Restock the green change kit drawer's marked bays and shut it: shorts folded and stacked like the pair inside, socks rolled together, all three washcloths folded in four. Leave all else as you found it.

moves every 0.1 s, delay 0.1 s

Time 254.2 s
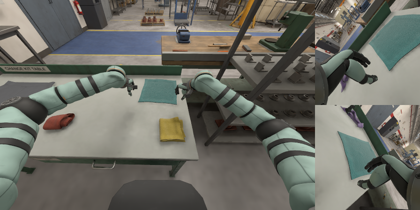C549 R535612363497600505455494589037t513515604i518565605m504564605e596581285 L463610370500600504492504400037t513486605i517435606m503436605e402563296 E500542

R493502510500513499500 L514508507499500500500
R492505511500513500500 L514509508
R492509512500514500500 L514510509500501500500
R491512512500514500500 L514511509501501500500
R491514511500513500500 L514513509
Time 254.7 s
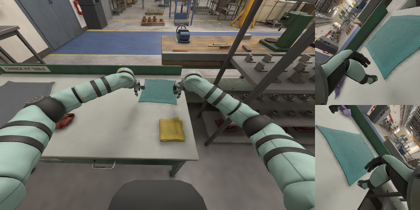C549 R531616370499600504479496598037t513515604i518565605m504564605e587582290 L470616376500600503491503400037t513486605i517435606m503436605e412566300 E500542

R492515510500513499500 L513514509
R493516508500513499500 L511515508501501500500
R495516506500513500500 L509516506
R496516504501512500500 L507517505
R498516501501508500500 L504518502500500500500
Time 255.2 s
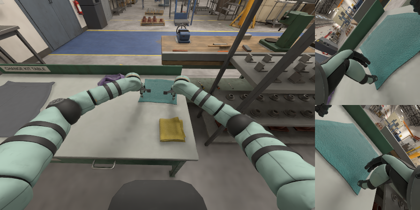C549 R527626375500600503504497600037t513515604i518565605m504564605e576585293 L477625380500600503490503401037t513486605i517435606m503436605e422571301 E500542

R500515499500504500500 L502517500
R500513499500502500500 L501515499e508505500
R500511499 L500512499
R500507498 L500508498
R500504498 L500505498
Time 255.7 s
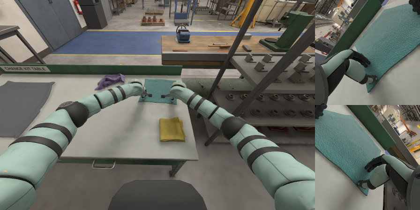C549 R527634376500600504511497599037t512515604i518565605m504564605e571588292 L478634381500600503490503401037t513485605i517435606m503436605e427575301 E500542

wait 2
Rt500497501
Lt501502500i501501499
Rt500501500i500498500m500498500 Lt501498500i500504499m500503500
Rt500504500i500496500m500495500 Lt500496500i500505500m500505500
Ri500496500 Lm500505500
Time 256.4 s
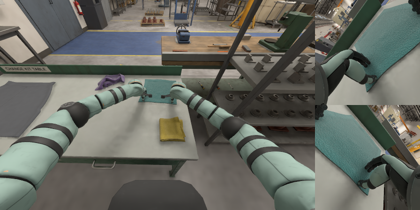C549 R527634377500600504511497599036t512516604i518565605m504564605e571589293 L478635382500600503490503401036t512485604i518436605m503436605e428575302 E500542

Ri500496500m500495500 Li500504500m500505500
Rt501504500i500496500m500495500 Lt501496500i500505500m500505500
Ri500496500 Li500505500m500505500
Rt500504500i500496500m500495500 Lt501496500i500505500m500505500
Rt500504500i500496500m500496500 Lt500496500i500505500m500505500
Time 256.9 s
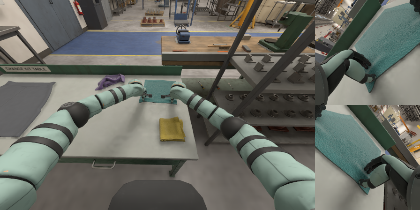C549 R527634377500600503511497599026t512519604i518559605m504557605e571589293 L478635382500600503490503401025t512481604i518443605m503444605e428575302 E500542

Ri500496500m500496500 Lt500496500i500505500m500505500
Rt500504500i500496500m500496500 Lt500496500i500505500m500505500
Rt500504500i500496500m500496500 Lt500496500i500506500m500505500
Rt500504500i500496500m500496500 Lt500496500i500506500m500505500
Rt501504500i500496500m500496500 Lt500496500i500506500m500505500
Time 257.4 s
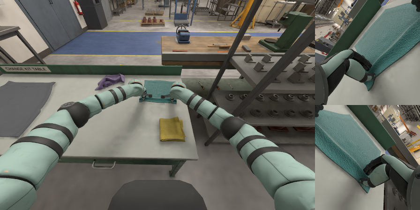C549 R527634377500600504511496599016t512523604i518553605m504551605e571589293 L478634382500600503490503401014t512477604i517450606m503451605e428575302 E500542

Rt501504500i500496500m500496500 Lt500496500i500506500m500505500
Rt501504500i500496500m500496500 Lt500495500i500506499m500505500
Rt500504500i500496500m500496500 Li500506498m500505500
Rt500504500i500495500m500496500 Lt501494500i500506498m500505500
Rt500505500i500495500m500496500 Lt501491498m500502499
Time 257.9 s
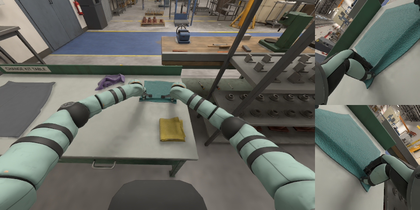C549 R527634377500600504511496599006t513527604i518547605m504546605e571589293 L478634382500600504490504401004t512474605i518457606m503458605e428575302 E500542

Rt500505500i500495500m500496500 L499503499t503476491i498516493m501507496
Rt500502500i500494499m500495500 Lt505463480i496525486m501512492
Ri500494498m500495499 Lt506461477i496527484m501514492
Rt501511497i499494498m500497498 Lt506461477
Rt503527489i498485493m500493495 Lm501514492
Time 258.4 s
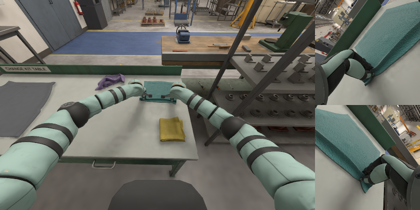C549 R527634377500600504511496599002t512527605i518542605m504542606e571588293 L478634382500600503490503401000t512472605i518460605m504459605e428575302 E500542

Rt505539479i497478487m501488492 Lt506461477i496526484
Rt506542475i497474484m501487492 Li496526483m501514491
Rt506541476 Lt506460477
hold
Lm501514491
hold
L499502499
R501500499 L499499498
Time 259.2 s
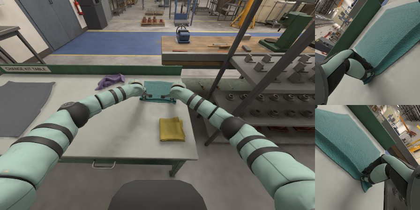C549 R527634376500600504511496599000t512530605i518542605m504541605e571589293 L478634382500600504490504401000t513471604i518459605m504460605e428575302 E500542

R501496498499499499500 L499495496
R501489495 L499488492499499500500
R501482492498498500500 L499481488498498500500
R501478488498497501500 L499477484498497500500
R500477485498497500500 L500477480498497500500
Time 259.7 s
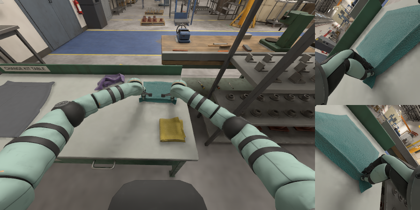C550 R527630374500600502509498600000t512530605i518542605m504541605e573588292 L478630378500600502491502400000t512471604i518459605m504460605e424573301 E500542

R500480482499497500500 L500480477499497500500
R500483481500497500500 L499483476499497500500
R499486480500498500500 L499486476499498500500
R499489481499498500500 L499489478499498500500
R500492485 L499493483
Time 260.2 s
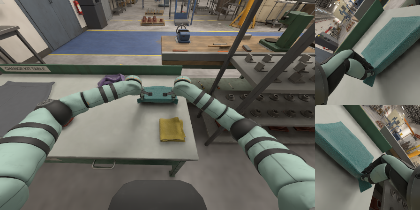C549 R526621365500600501504499600000t513530605i518542605m504541605e580588290 L477620367500600501496501400000t512471604i518460605m504460605e415570300 E500542

R500495490500499500500 L500496489500499500500e497496500
L500498495
L500499498
hold
R500498499
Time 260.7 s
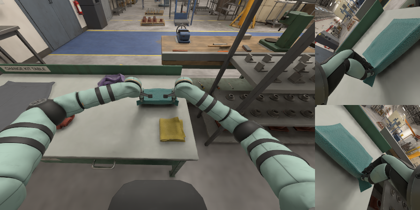C549 R526619361500600500502500600000t513530605i518542605m504541605e582589289 L477619362500600500498500400000t512471604i518460605m504460605e412569299 E500542

hold
hold
L499498498
hold
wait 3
B500501500
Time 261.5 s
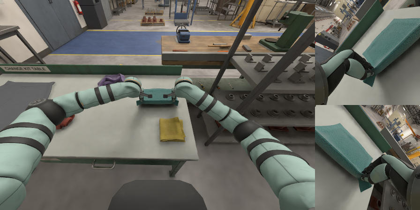C549 R526619361500600500502500600000t513530605i518542605m504541605e582589289 L477619362500600500498500400000t512471604i518460605m504460605e412568299 E500542

B497507500
B490518500
L497498497500500500500 B484531500
R494495495500500499500 B479541500
B475548500
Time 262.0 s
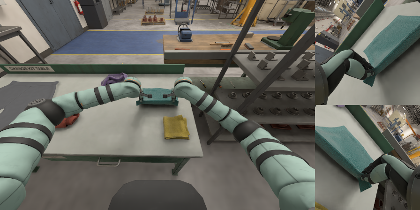C550 R525619360499600500502500600000t513530605i518542605m504541605e581589289 L475619361499600500498500400000t512471604i518460605m504460605e411568299 E500542

B473551500
B474551500
B476546500
B480539500
B485529500
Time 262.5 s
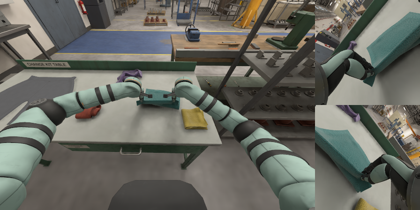C549 R527619361500600500502500600000t513530605i518542605m504541605e585589291 L477619362500600500498500400000t512471604i518460605m504460605e415569301 E500542

B492516500
hold
hold
hold
hold
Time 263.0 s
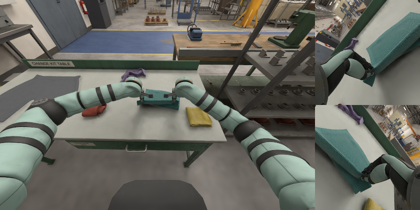C550 R527619361500600500502500600000t513530605i518542605m504541605e581589289 L477619362500600500498500400000t512471604i518460605m504460605e412568299 E500542

hold
hold
hold
hold
hold
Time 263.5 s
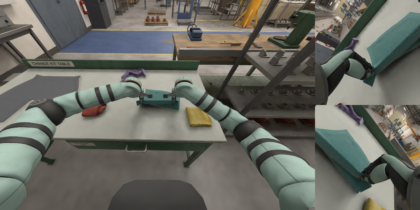C549 R526619361500600500502500600000t513530605i518542605m504541605e582589289 L477619362500600500498500400000t512471604i518460605m504460605e412568299 E500542

L500498499
hold
R500498497 L500498497
R500498494 L500499494
R500498490 L500499490
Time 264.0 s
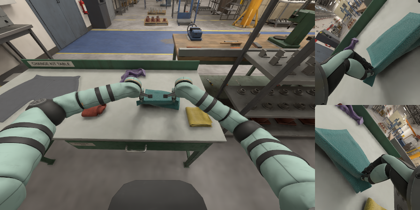C549 R526619360500600500502500600000t513530605i518542605m504541605e582589289 L477619361500600500498500400000t512471604i518460605m504460605e412568299 E500542

R501499484 L500498483
R501498477 L499498477
R500498473 L499498473
R500498471 L500498472
R500499471 L500499471
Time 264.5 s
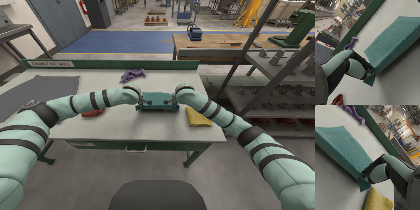C549 R526619349500600500502500600000t513530605i518542605m504541605e585592285 L476619350500600500498500400000t512471604i518459605m504460605e407569297 E500542

R501499471 L500499471499500500500
R501498471498500500500 L500498472497500500500
R500498471496500499500 L500497471496500500500
R500497472495500499500 L499497471496500500500
R500497473496500500500 L499497473496500501500
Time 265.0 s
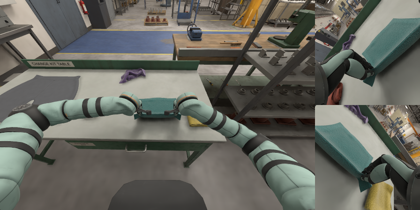C549 R526618333500600497502503600000t513530605i518542605m504541605e589597280 L476618334500600497498497400000t512471604i518460605m504460605e403569294 E500542

R500497476496500500500 L500497476496500501500
R500497480 L500497481497500500500
R500497487498500500500 L500497487498500500500
R500498493498500500500 L500498492
R501498497 L500499497499500500500
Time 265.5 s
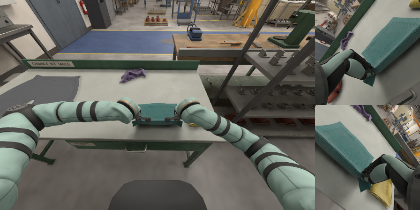C549 R525618323500600492502508600000t513530605i518542605m504541605e590598278 L476617324500600492498492400000t512471604i518460605m504460605e401568294 E500542

hold
hold
R500498499 L500498499
hold
R500499496 L500498497
R500499493499500500500 L500498494499500500500
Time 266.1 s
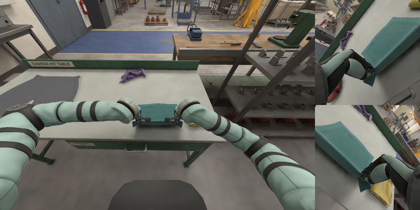C549 R525617323500600491502509600000t513530605i518542605m504541605e590598278 L476617324500600491498491400000t512471604i518460605m504460605e401568294 E500542

R501498489498500500500 L500499490498500500500
R500498484498500500500 L500499486498500500500
R500498481498500500500 L499498484498500500500
R500499482497500500500 L500498484498500500500
R500499486 L500499488498500501500
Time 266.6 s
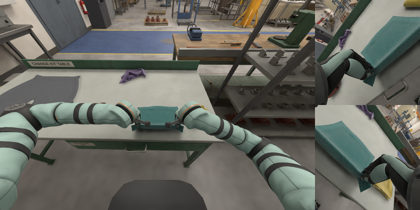C549 R525617315499599488502512599000t513530605i518542605m504541605e592598277 L476617317500599488498488401000t512471604i518460605m504460605e400567294 E500542

R500498491 L500499492
R501498495 L500499496499500500500
hold
R500499499
L500498499
hold
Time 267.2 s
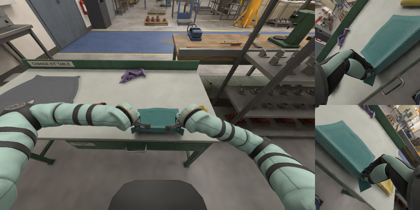C549 R525617312499599487502513599000t513530605i518542605m504541605e592598277 L476618315500599486498486401000t512471604i518460605m504460605e400567294 E500542

R500498499499500500500
R501498501 L500498500499500500500
R501497504498500500500 L500497503497500500500
R501497508495500500500 L501497508495500500500
R501496512493500500500 L501497512493500500500
R502496515492500500500 L501497514491500500500
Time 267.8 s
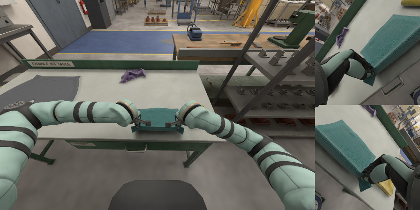C549 R526617315499598482502518598000t513530605i518542605m504541605e592596279 L476617317500598482498482402000t512471604i518460605m504460605e401566295 E500542

R502497517491499500500 L502497516489500500500
R502498517490500500500 L502497517489500500500
R502498517490500500500 L501498517490500500500
R501499517490500500500 L501500516490500500500
R501501517491500500500 L501503516491500500500
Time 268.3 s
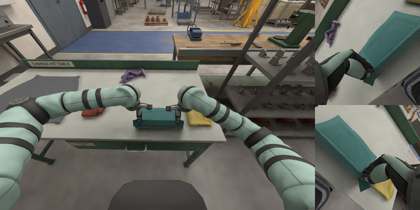C549 R527616323499593464502536593000t513530605i518541605m504541605e589591284 L477616325499593462498462407000t512471604i518460605m504460605e405564297 E500542

R502504517491500500500e486500507 L501505516491500500500
R501506517491500500500 L501507515491500500500
R501508516491500500500 L500508515492500500500
R501509516491500500500 L500509515492500500500
R501510515492500500500 L500509513492500500500
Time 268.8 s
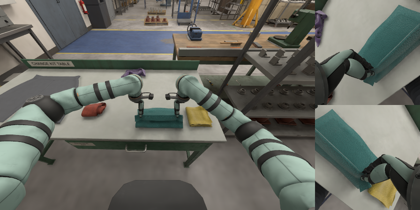C550 R527619333499585447502553585000t513530605i518541605m504541605e582589289 L478620334499584446499446416000t512471604i518460605m504460605e413566300 E500542

R501510513492500500500 L500510512493500500500
R501511512493500499500 L500511511494500500500
R500512511494500499500 L500511510495500500500
R500511509495500500500 L499511509495500500500
R500510507496500500500 L499510507496500500500
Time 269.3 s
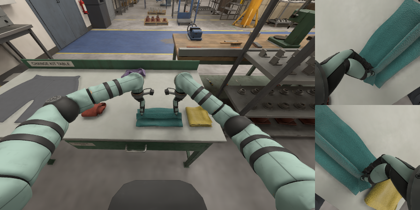C550 R528626340499575434502566575000t513530605i518541605m504541604e573587293 L478626341499575434498434425000t512471604i518460605m504460605e423569302 E500542

R500507504498500500500 L500506504498500500500
R501504502499500500500 L500503502499500500500
L500501500
hold
hold
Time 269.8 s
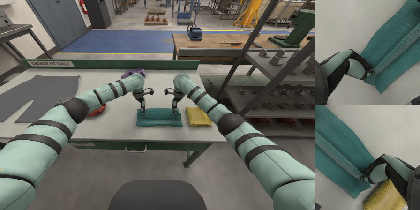C550 R528630343498572430502570572000t513530605i518541605m504540604e568586294 L478630344499572430498430428000t512471604i518460605m504460605e428571302 E500542

R500498501 L500498500
R500498503501500500500 L500498502501500500500
R500498503502500500500 L500498503
R500498503 L499498503501500500500
L499498502
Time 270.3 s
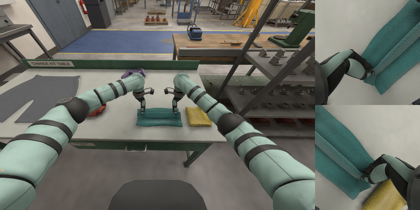C550 R528630345498573431502569573000t513530605i518541605m504540604e567586294 L478630345499572431498431428000t512471604i518460605m504460605e429571303 E500542

hold
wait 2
R500498499
Rt506540477i497475485m501488493 L500498498501500500500t506462478i496525484m501514492
R500497498502500500500t504529485i498484491m500495496 L500497498502500500500t504472486i498516491m500506495
R500496497504500500500t501507496i500504499m500509500 L500496498504500500500t501493497i500496500m500491500
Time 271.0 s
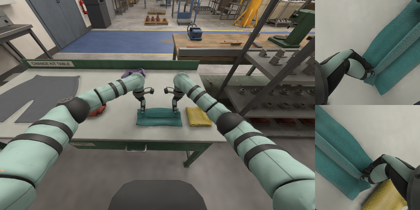C550 R528630346498573432502568573000t513530605i518541605m504540604e567585295 L478630346499573432498432427000t512471604i518460605m504460605e429571303 E500542

R500496498506500500500t500490500i500517501m500518501 L500496498506500500500t500510500i500482501m500479501
R500496499506500500500t500487500i500520501m501516501 L500497499506500500500t501513500i500480500m501482500
R500497499504500500500t500484500i499518499m501515500 L500497499t501515501i499481499m501486500
Rt500492500i500507499m500507500 L500498499501500500500t500507500i500492499m501495499
Rt500498500i500501499m500503500 Lt500502500i500498500
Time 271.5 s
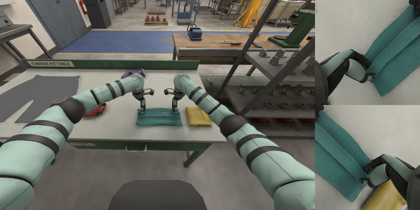C549 R528629346499579439502561579027t512520604i518560606m504558605e570587293 L478629346499579438498438421027t513481604i518441605m503441605e425571302 E500542

Rm500499500 Lt500499500
R500498498 Li500501500
Li500501500
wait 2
R500498500501500500500 L500498500502500500500
R500498502503500500500 L500498502504500500500
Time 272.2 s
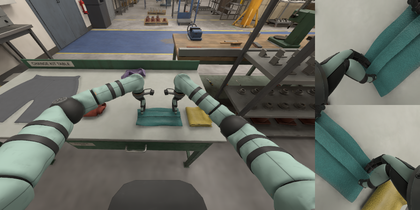C550 R528629346499579439502561579030t512518604i518561605m504561605e570587293 L478629346499579438498438421030t513482604i518439605m504439605e425571302 E500542

R500498504507500500500 L499499504506500500500
R501499507510500500500 L499499507509500500500
R500499509512500500500 L500498509512500500500
R500498510514500500500e502508495 L501498510514500500500
R500498511513499500500 L500498511513500500500
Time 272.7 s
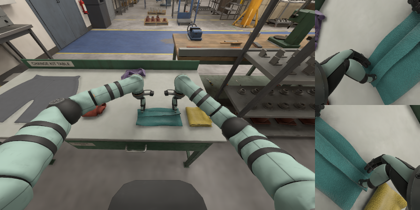C550 R528629350499587451502549587030t512518604i518561605m504560605e572589292 L478629350499587450498450413030t513482604i518439605m504439605e422571301 E500542

R500499511511500500500 L500498512512500500500
R500498513510500500500 L500498513510500500500
R500498514508500500500 L500499513508500500500
R500498513507500500500 L500499513507500500500
R500498512507500500500 L500498512507500500500
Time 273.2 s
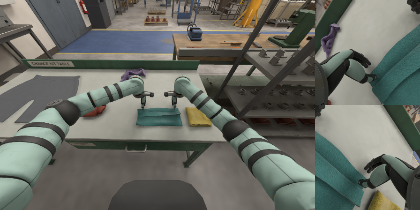C549 R528630358500595469502531595030t512518604i518561605m504560605e573591291 L478630358499595469498469405030t513482604i518439605m504439605e421572301 E500542

R500498509507500500500 L500497510507500500500
R500497507507500500500 L500497507507500500500
R500494505506500500500 L500494505506500500500
R500491504506500500500 L500491504506500500500
R500487503505500501500 L500487503505500500500
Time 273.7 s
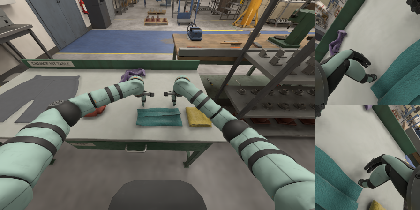C550 R528629364500598481502519598030t512518604i518561605m504560605e573591291 L479629364499598481498481402030t513482604i518439605m504439605e421572301 E500542

R500484502505500500500 L500484503505500500500
R501483501505500500500 L500483501505500500500
R500484500504500500500 L500484500504500500500
R500488499 L500488499
R500492499501500500500 L500492499501500500500
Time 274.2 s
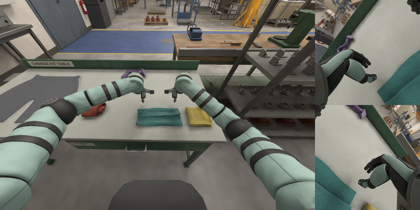C549 R528621366500600490502510600030t512518604i518561605m504560605e575589291 L479621366499600490498490400030t513482604i518439605m504439605e419570301 E500542

R500495499 L500495499
hold
hold
hold
R500499494501500500500t500502500 L500499494501500500500t500498500i500501500
R500499488502500500500t501508499i500496500m500498500 L500499487502500500500t500492499i500504500m500501500
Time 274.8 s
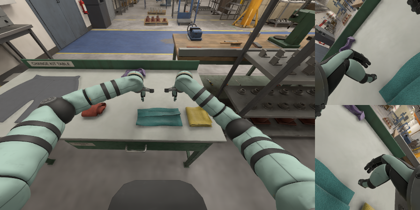C550 R528620366500600491502509600030t512518604i518561605m504560605e575589291 L479620366500600491498491400030t513482604i518439605m504439605e418569301 E500542

R499498479504500500500t500502500i500500501m499500500 L500498479504500500500t500498500i500501500m499500501
R499498471506500500500t501510498i500494499m500497499 L501498471506500500500t501490498i500506499m500503500
R499499467508500500500t500499500i500499500m500499500 L501499466508500500500t500502500i500501500m500501500
R499501465508500500500t500504499i500496499m500498500 L501500464509500500500t500497500i500502500m500501500e484506491
R499501466508500500500t501512497i500491498m500496499 L501501465508500500500t500489497i500507498m500504499e487506491
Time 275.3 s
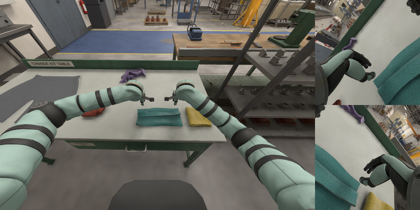C549 R527620355500600501502499600020t513525603i518557605m504558604e582596284 L479620354500600501498501400020t513475603i518444605m504441605e410571297 E500542

R499501469508500500500t500499501i500498501m500497501 L501502468508500500500t500500501i500502500m500504500e490509491
R500503473508500500500t500504499i500497500m500498500 L501503472508500500500t500496499i500503500m500503500
R500504476508500500500t499494502i500503501m500500501 L501504475508500500500t499505502i500497502m500500501
R499504479508500500500t500499501i500499500 L501504479509500500500t500500501i500499500m499500500
R499504482508500500500t500506498i500495498m500497499e508507487 L500504482509500500500t501491497i500506498m500504499
